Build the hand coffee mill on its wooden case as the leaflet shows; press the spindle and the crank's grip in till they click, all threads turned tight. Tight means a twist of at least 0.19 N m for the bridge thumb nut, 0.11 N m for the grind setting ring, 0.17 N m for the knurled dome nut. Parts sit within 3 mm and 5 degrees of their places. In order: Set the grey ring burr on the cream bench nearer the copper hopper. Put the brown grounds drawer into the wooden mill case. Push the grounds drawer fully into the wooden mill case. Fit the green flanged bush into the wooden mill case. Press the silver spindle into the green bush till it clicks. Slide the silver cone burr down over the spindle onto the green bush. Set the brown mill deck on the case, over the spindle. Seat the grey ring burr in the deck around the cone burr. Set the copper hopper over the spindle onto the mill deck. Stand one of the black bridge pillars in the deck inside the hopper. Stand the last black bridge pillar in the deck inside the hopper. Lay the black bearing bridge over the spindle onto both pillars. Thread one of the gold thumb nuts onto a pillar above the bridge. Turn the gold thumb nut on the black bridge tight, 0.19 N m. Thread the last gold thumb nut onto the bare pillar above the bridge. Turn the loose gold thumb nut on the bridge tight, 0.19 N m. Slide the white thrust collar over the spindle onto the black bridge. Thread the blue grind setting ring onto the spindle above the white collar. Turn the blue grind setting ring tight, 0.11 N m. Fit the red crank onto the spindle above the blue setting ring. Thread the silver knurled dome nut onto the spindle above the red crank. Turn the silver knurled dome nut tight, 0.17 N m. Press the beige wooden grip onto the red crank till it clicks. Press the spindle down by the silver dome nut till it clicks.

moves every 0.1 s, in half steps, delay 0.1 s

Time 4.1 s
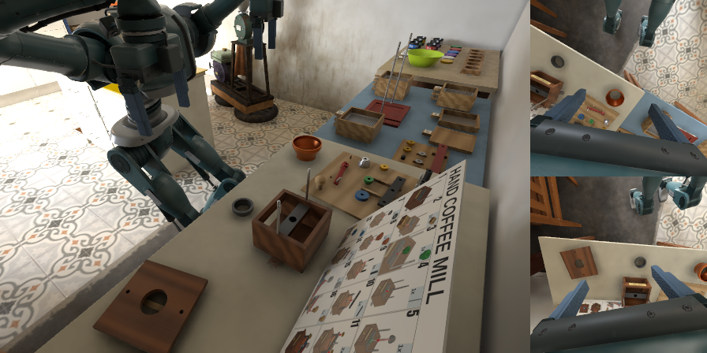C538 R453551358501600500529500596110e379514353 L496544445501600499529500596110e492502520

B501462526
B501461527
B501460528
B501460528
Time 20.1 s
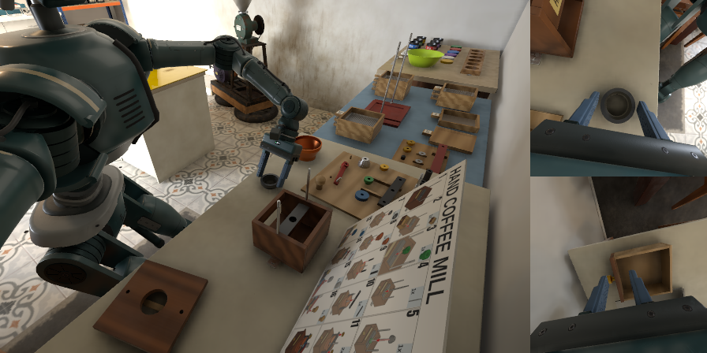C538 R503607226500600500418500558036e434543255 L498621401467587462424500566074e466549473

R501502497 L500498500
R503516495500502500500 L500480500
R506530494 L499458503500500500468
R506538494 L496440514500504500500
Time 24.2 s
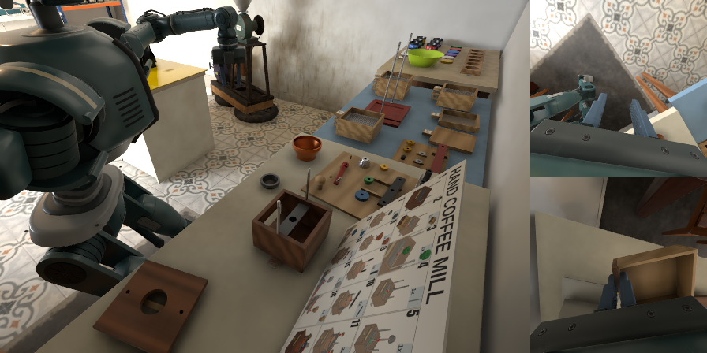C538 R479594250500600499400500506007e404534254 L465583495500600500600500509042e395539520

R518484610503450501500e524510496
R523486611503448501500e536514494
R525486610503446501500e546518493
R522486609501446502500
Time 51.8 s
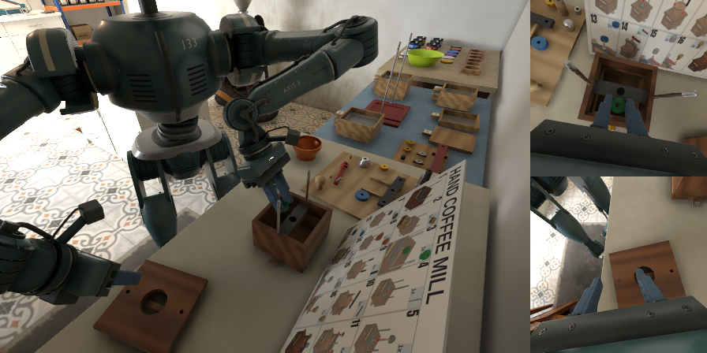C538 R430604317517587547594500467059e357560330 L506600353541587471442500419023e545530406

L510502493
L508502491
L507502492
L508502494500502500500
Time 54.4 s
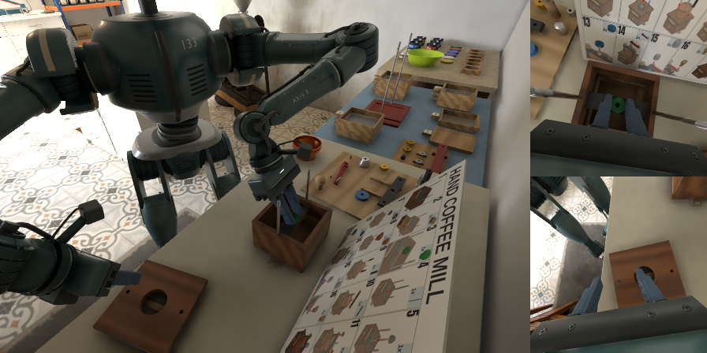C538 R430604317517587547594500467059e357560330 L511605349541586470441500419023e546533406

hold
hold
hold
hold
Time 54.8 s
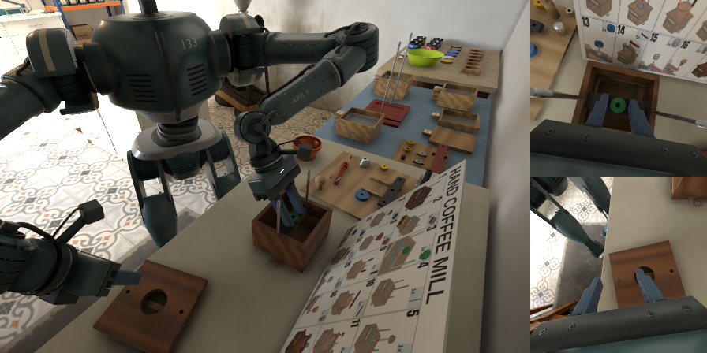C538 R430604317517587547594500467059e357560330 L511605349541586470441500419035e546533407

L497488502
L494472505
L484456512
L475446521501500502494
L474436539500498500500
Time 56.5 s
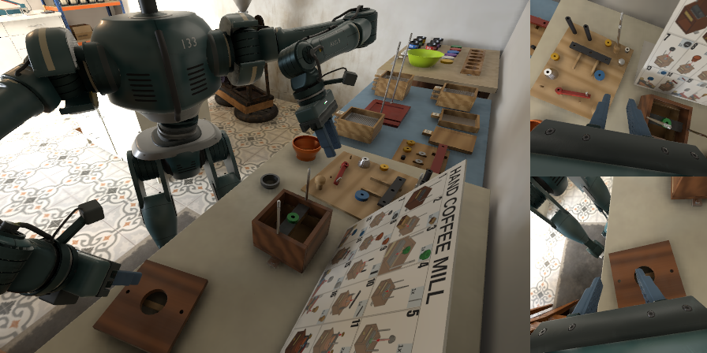C538 R430604317517587547594500467059e357560331 L541585378543587475451499413029e560533455

L595562467499494498500
L589562462499494498500
L582562460500496500500
L564550466500498500500
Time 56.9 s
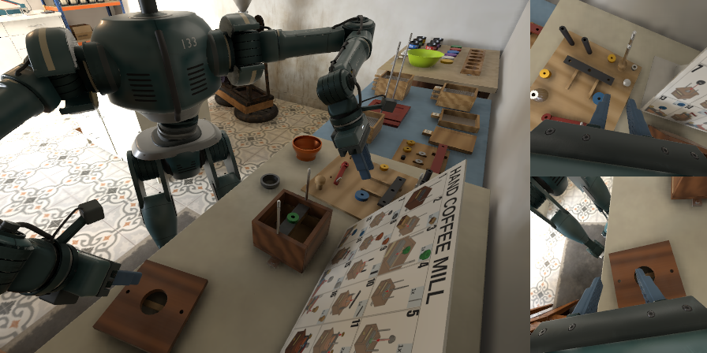C538 R430604317517587547594500467059e357560331 L561597372544587477455500411029e561537454

L545538474499498498500e501502477
L525522484e500498483
L513508491
hold
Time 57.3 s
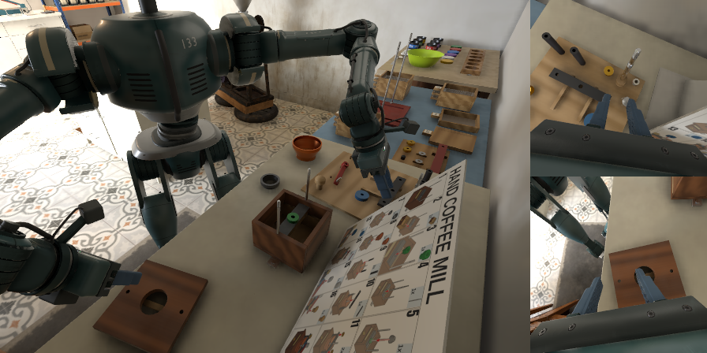C538 R430604317517587547594500467059e357560331 L569604367545586478456500410029e561538451

hold
hold
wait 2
L515510489
L529520482
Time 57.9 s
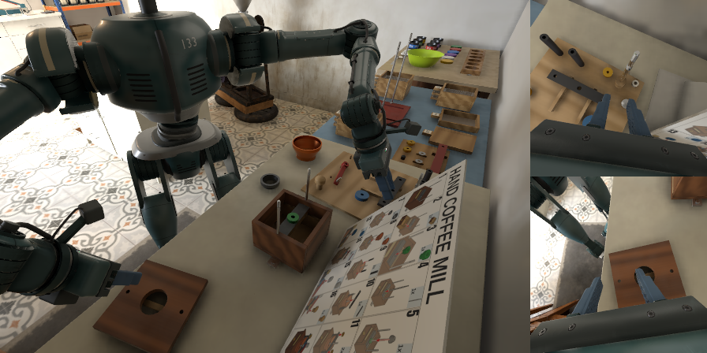C538 R430604317517587547594500467059e357560330 L570604367545586477456500410029e561538450

L537526480501500502500
L537526480
L536522481
L531520485
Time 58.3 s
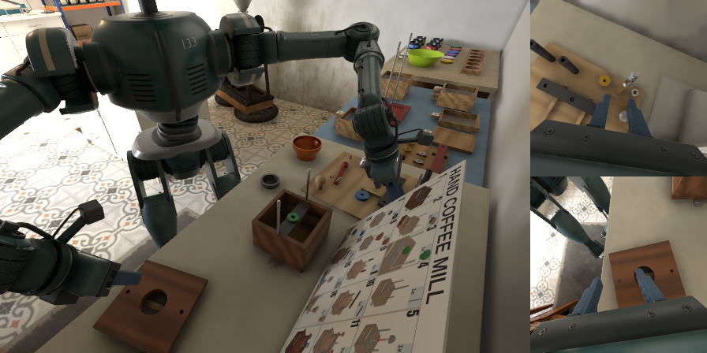C538 R430604317517587547594500467059e357560330 L577609362544587478456500410029e561539445

L518512491
L508504497
hold
L500500500500500500470
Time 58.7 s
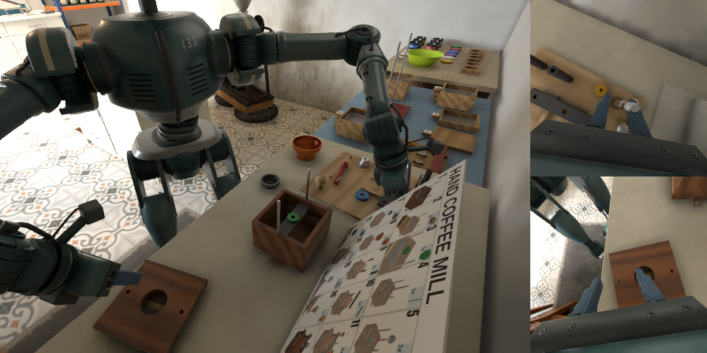C538 R430604317517587547594500467059e357560330 L580612361544587478456500410029e561540444

hold
hold
hold
L500500500
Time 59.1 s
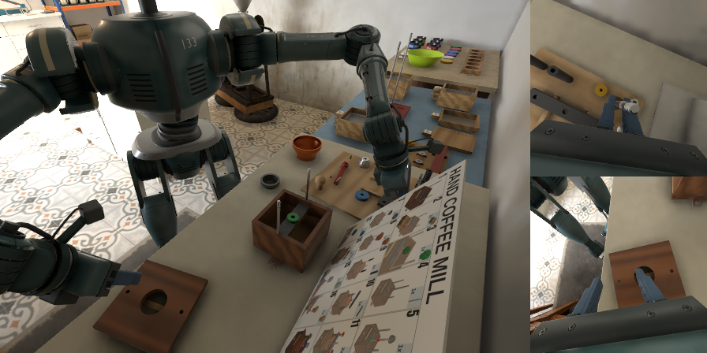C538 R430604317517587547594500467059e357560330 L581612361544587478456500410007e561540444

hold
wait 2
L499482498
L499462498
L499448498
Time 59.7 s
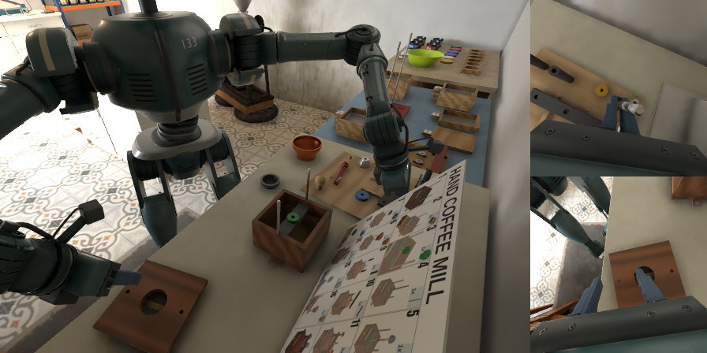C538 R430604317517587547594500467059e357560330 L581610361544587478456500410007e561539445

L499444498
L499442498
L493440498
L476432498500502500500e498474507
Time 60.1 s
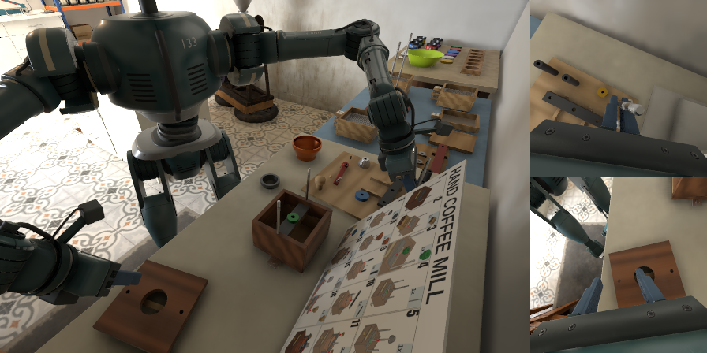C538 R430604317517587547594500467059e357560331 L580598361544587478456500410007e561536447

L454424494
L432424492500504500500
L419434490500506500500
L410446489500506500500
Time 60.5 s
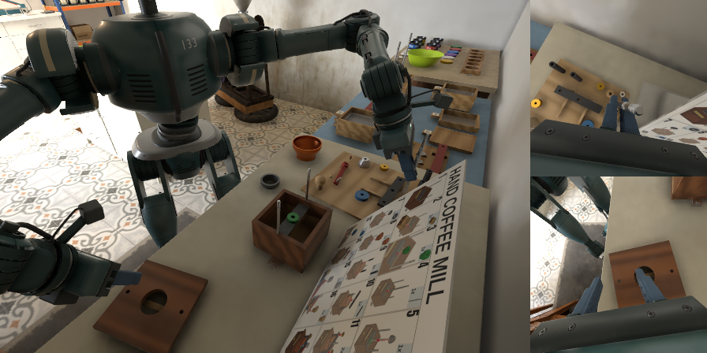C538 R430604317517587547594500467059e357560330 L570583360544587476454499411007e560531446

L405456488500506500500
L400468489500508500500e489470461
L397476488500508500500
L395488488501508502500
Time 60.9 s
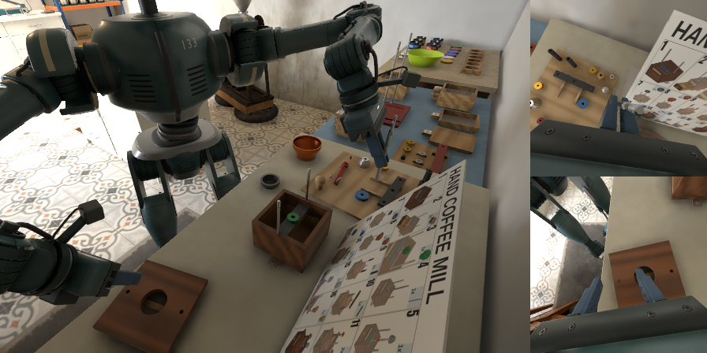C538 R430604317517587547594500467059e357560330 L549574358543586474449499414007e558525439

L395494488501508502500
L395504488500508500500
L395512488500506500500e470476428
L396524490500506500500
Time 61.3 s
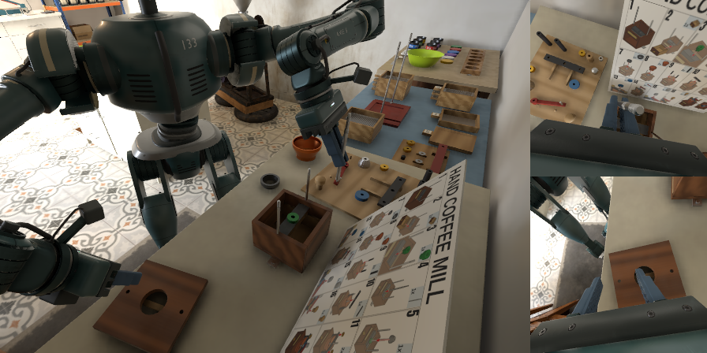C538 R430604317517587547594500467059e357560330 L527574355542586472444500417007e553521425

L401534490500506500500
L417548491
L435556493501504502500
L462554496
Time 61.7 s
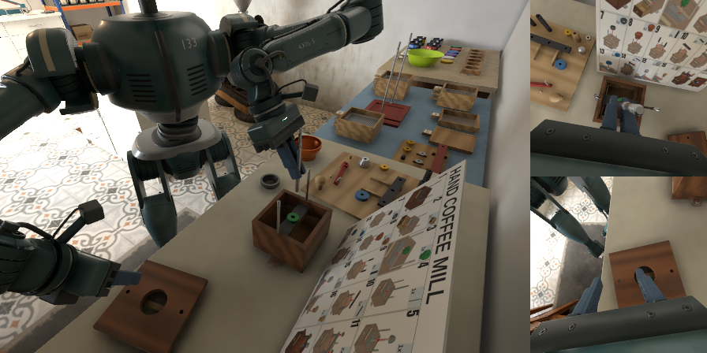C538 R430604317517587547594500467059e357560330 L507584353541587471442500419007e546522410

L487544499
L500526500
L500512500
hold
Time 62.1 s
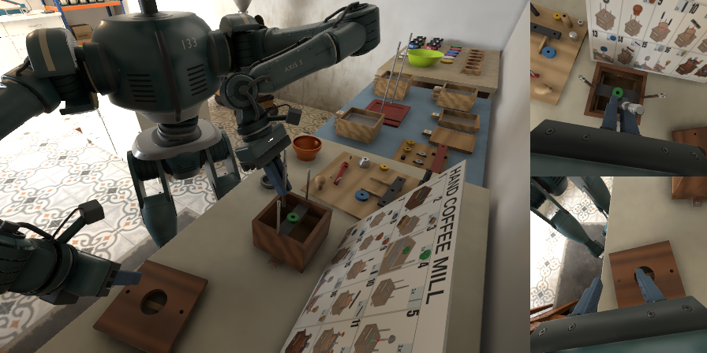C538 R430604317517587547594500467059e357560330 L505590353540587471441500419007e545525408

hold
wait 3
L503500498
L505502496
L508504494
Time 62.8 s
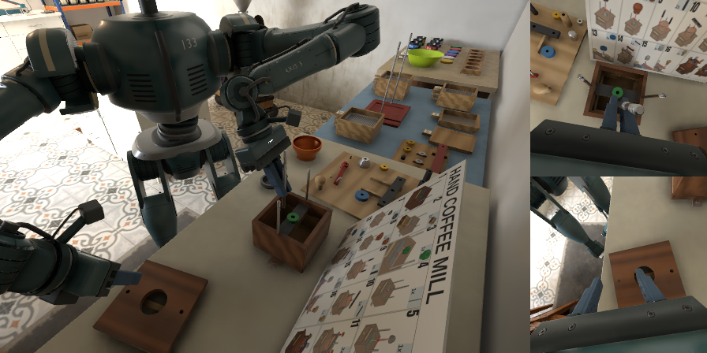C538 R430604317517587547594500467059e357560330 L505590353540587471441500419007e545525408

L508504494
L509502496
L509502496
L508502494497500500500
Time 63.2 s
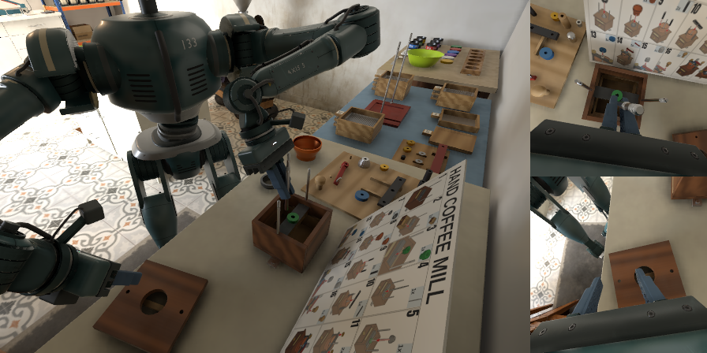C538 R430604317517587547594500467059e357560330 L507591352540587471441500419007e546526409

L508504494
L508504494
L508502494
L507502492
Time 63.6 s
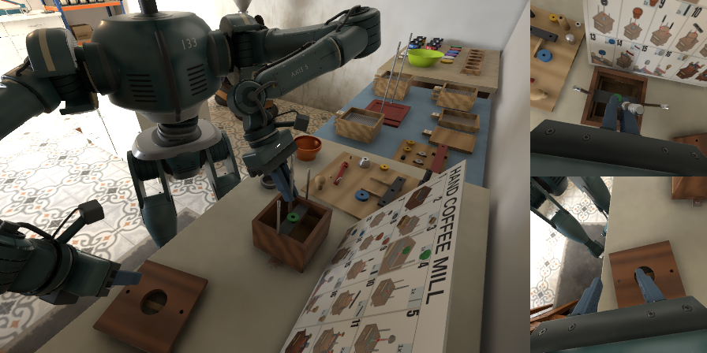C538 R430604317517587547594500467059e357560330 L509592350540586470441499419007e547526409

L507502492
L506504495
L503506498
L500510500
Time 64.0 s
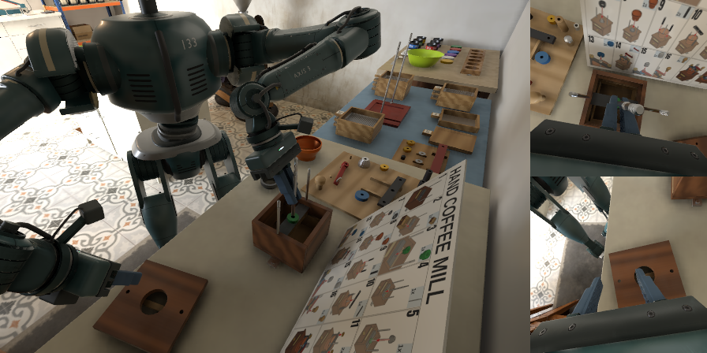C538 R430604317517587547594500467059e357560330 L510592349540586470441499419007e547527409

L500510500
L500510500
L500510500
L500510500
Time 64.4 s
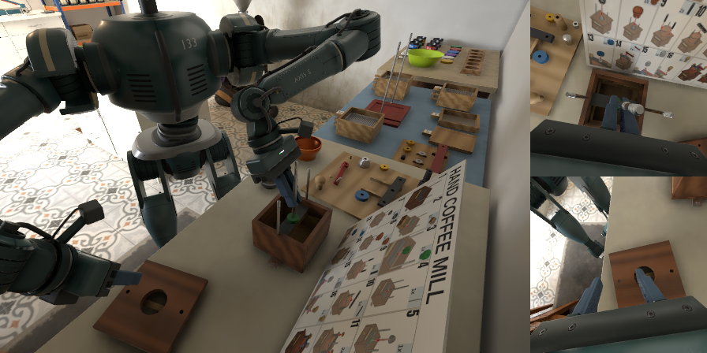C538 R430604317517587547594500467059e357560330 L510594349540586470441499419007e547528409

L500510500
L500510500
L500510500
L500510500
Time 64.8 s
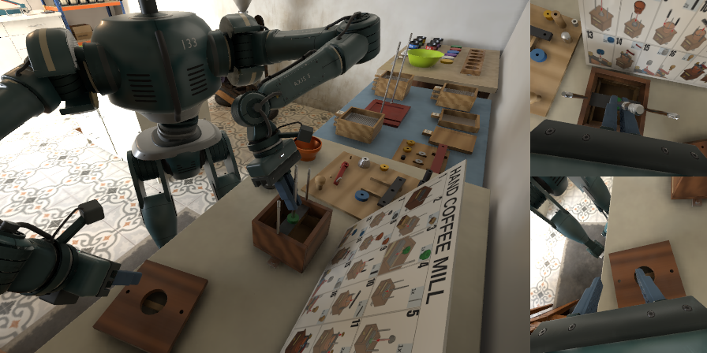C538 R430604317517587547594500467059e357560330 L510597349540586470441499419007e547529408

L500510500
L498508501
hold
L500500500
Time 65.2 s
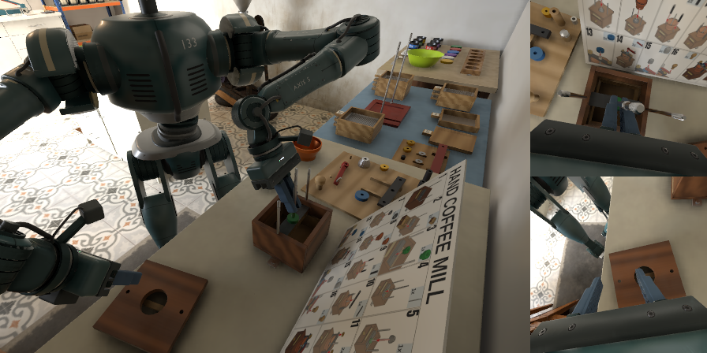C538 R430604317517587547594500467059e357560330 L510598349540586470441499419007e547530408

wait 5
L500504500
L500506500
L500510500
L500512500
L500514500
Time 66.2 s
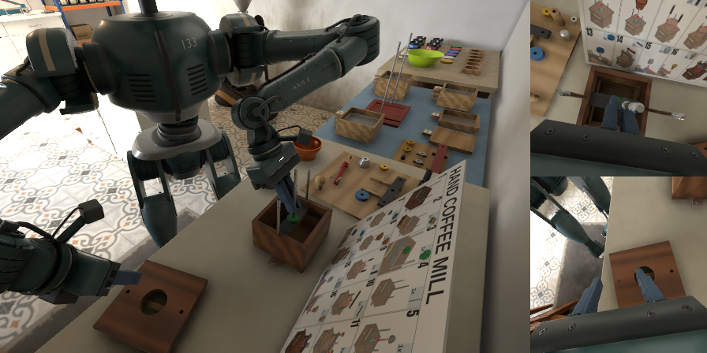C538 R430604317517587547594500467059e357560330 L510598349541586469441499419007e547530408

L502512499
L502508499
L500500500
hold
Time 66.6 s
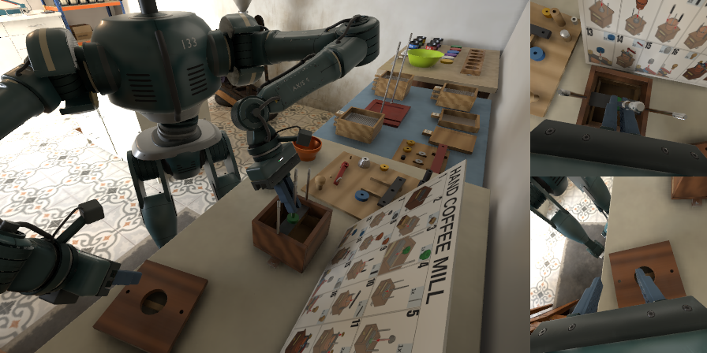C538 R430604317517587547594500467059e357560331 L510598349541586470441499419007e547530408

hold
hold
L502500499501500502517
hold
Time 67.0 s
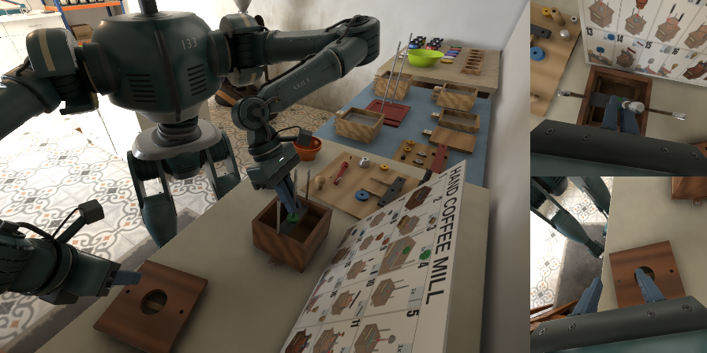C538 R430604317517587547594500467059e357560330 L510598349540587470441499419007e547530408

hold
hold
hold
hold
L495490504
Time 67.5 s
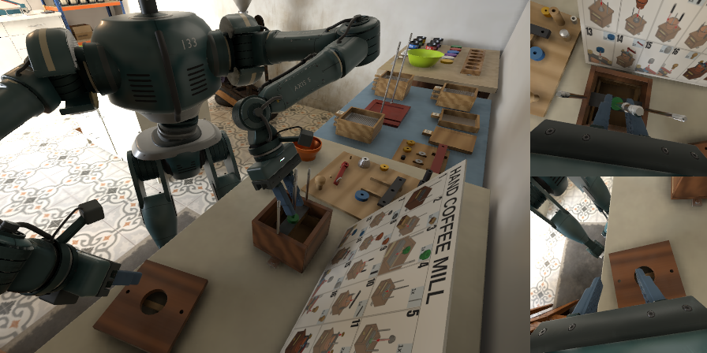C538 R430604317517587547594500467059e357560330 L510598349540587470441499419024e547530408

L487472509
L478454514
L473446517
L473442520
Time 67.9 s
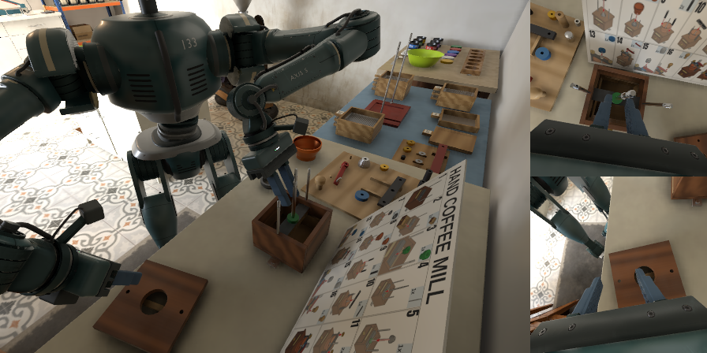C538 R430604317517587547594500467059e357560330 L507590352540587470441499419024e546526408

L473440520
L479446523500498500528
L493456525
L519468536500496500500
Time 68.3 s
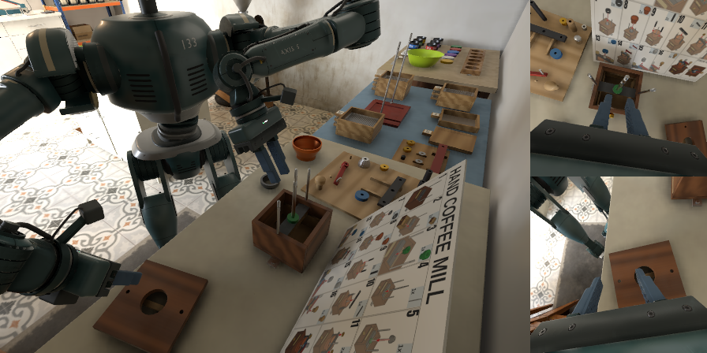C538 R430604317517586547594500467059e357560330 L503578358540587470442499419038e545520410

L549478553500492500500e533490565
L574488567500486500500
L587498575502480499500
L592506579502476499500
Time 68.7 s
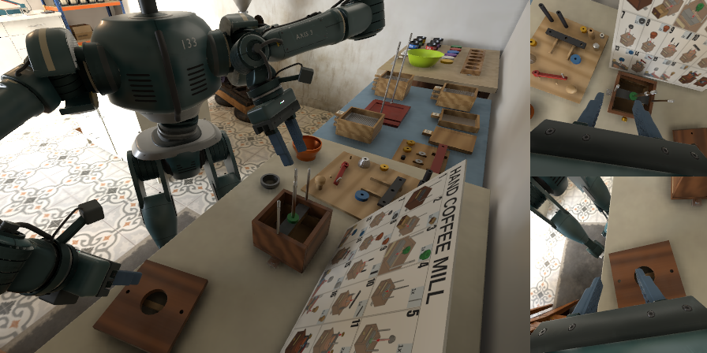C538 R430604317517587547594500467059e357560330 L516576369543586474449499414052e554521427

L592510579500474500500
L592514581500474500500
L592520581502472499500
L591524580502472499500
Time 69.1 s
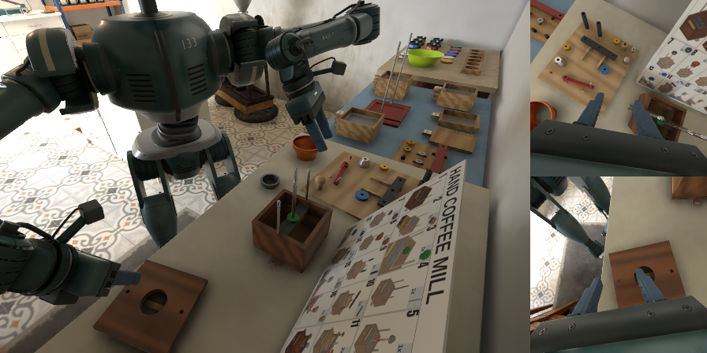C538 R430604317517586547594500467059e357560331 L535579386547587482466499406052e560530452

L590528578502470499500
L590532578502470499500
L588536577502472499500
L586542576500474500500
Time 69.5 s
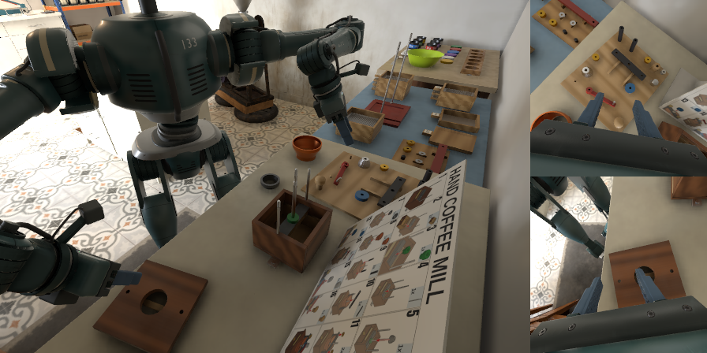C538 R430604317517586547594500467059e357560330 L554585402549587493486499401052e557541475

L583550576500474500500
L576560570500476500500e462536573
L568568562502480499500e467532556
L551564547502486499500
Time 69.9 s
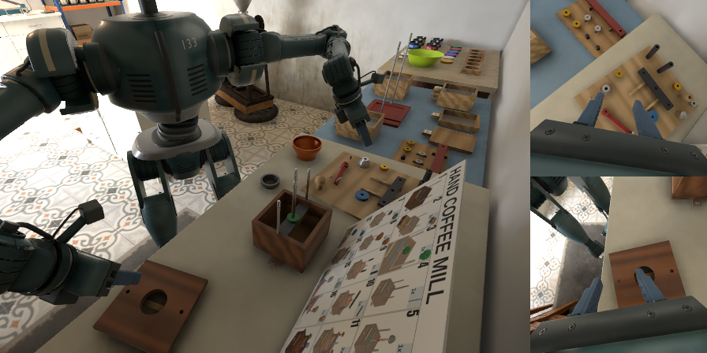C538 R430604317517587547594500467059e357560330 L570598417550587501503500400052e549549491

L534552530
L517536517499498498500
L509520508499498498500
L502508503
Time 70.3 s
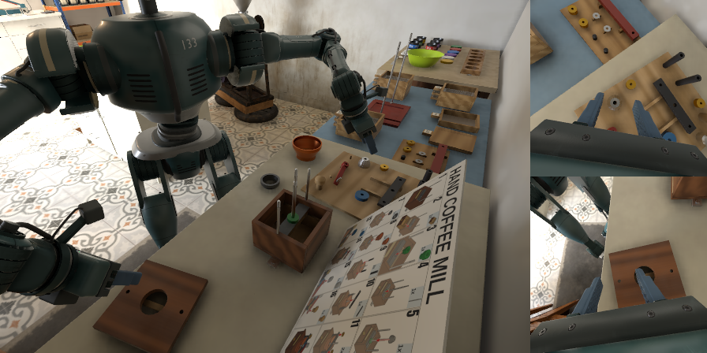C538 R430604317517587547594500467059e357560330 L575606421550587503507500400052e547550494

hold
hold
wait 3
L500520500500502500500
L503540500
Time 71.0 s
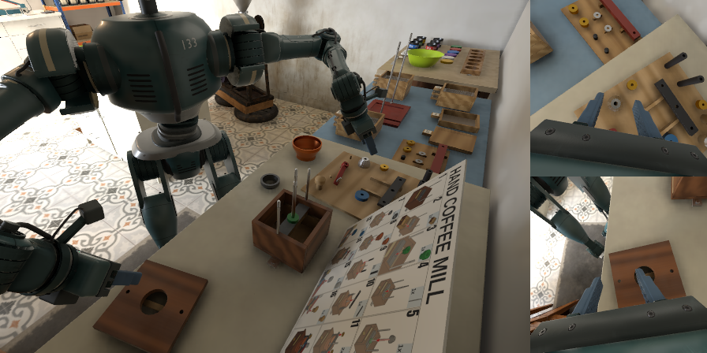C538 R430604317517587547594500467059e357560330 L575606421550586503507500400052e547549494

L501550502501502502500
L501548502
L500546500
L500542500
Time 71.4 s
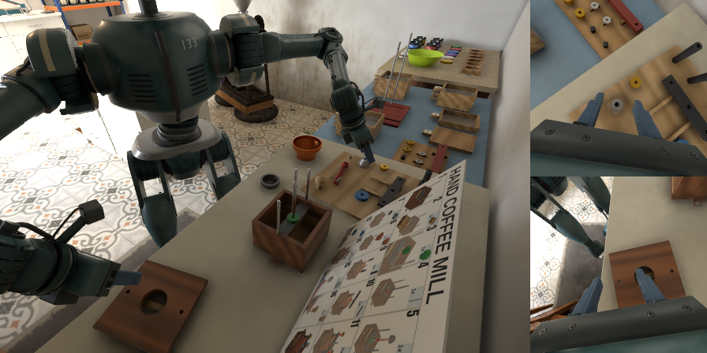C538 R430604317517587547594500467059e357560330 L576617421550587503506500400052e549548492

L500526500e509490489
L500510500
hold
L500498500500500500460
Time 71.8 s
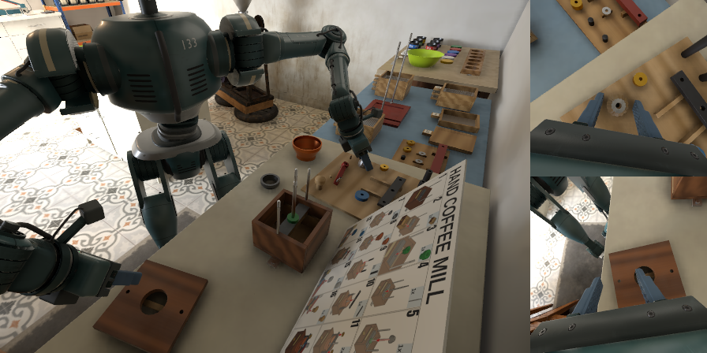C538 R430604317517587547594500467059e357560330 L576621421550587503506500400052e550547490

L500498500500500500460
L500500500500500500460
L500500500500500500460
hold
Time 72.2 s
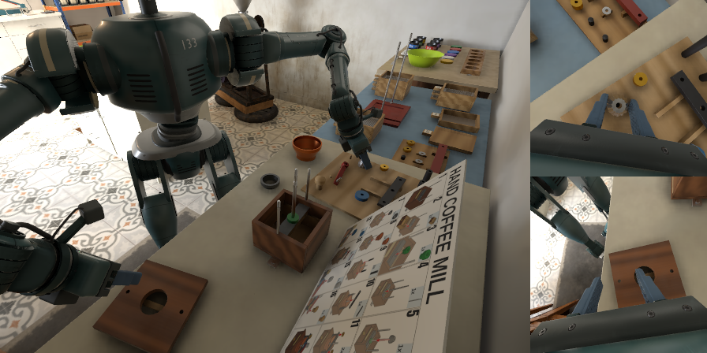C538 R430604317517587547594500467059e357560330 L576621421550587503506500400036e550547490

hold
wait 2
L499480498
L496456495
L484430485499504498500
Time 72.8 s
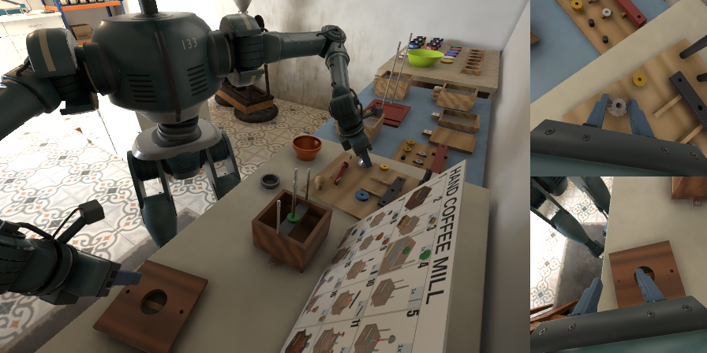C538 R430604317517587547594500467059e357560330 L575615421550587503505500400036e549547491

L470416470500510500500
L455412456500514500500
L445418446500518500500
L439424438500520500500
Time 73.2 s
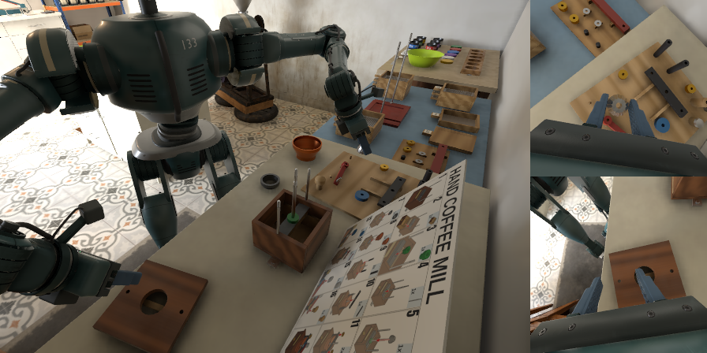C538 R430604317517587547594500467059e357560330 L567600413550587498496500400036e551546488

L434430434500522500500
L432436431500522500500
L429440430500524500500
L427444427500524500500e525454409
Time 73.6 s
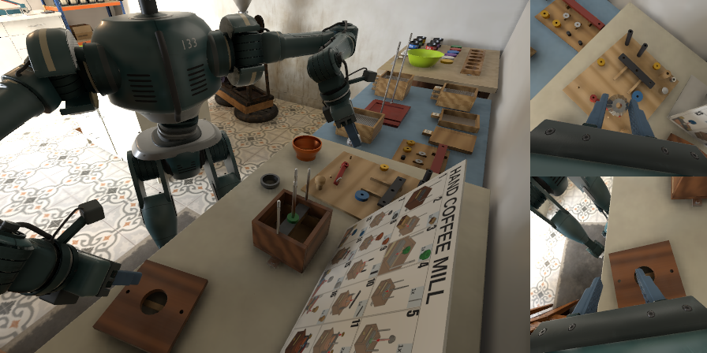C538 R430604317517587547594500467059e357560330 L553586399549587490480500402036e558541472

L424448427500526500500
L423452425500526500500
L423458425498524501500
L422460424498524501500
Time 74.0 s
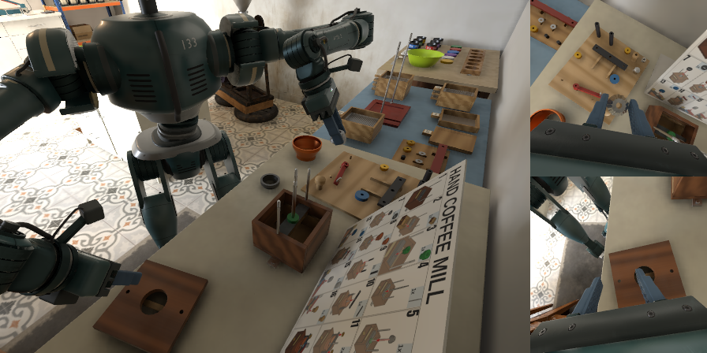C538 R430604317517587547594500467059e357560330 L537576384547587481463500407036e560530451

L420462422500524500500
L418468421500522500500
L418474421498520501500e466460399
L418482421498520501500e459464404
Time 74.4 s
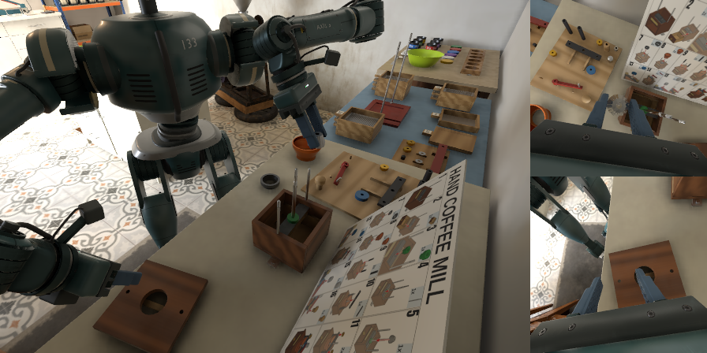C538 R430604317517587547594500467059e357560330 L519569368543587474449500414036e555522429

L421486426500518500500e454472410
L436494440e457482425
L455498456498504501500
L475500476498502501500
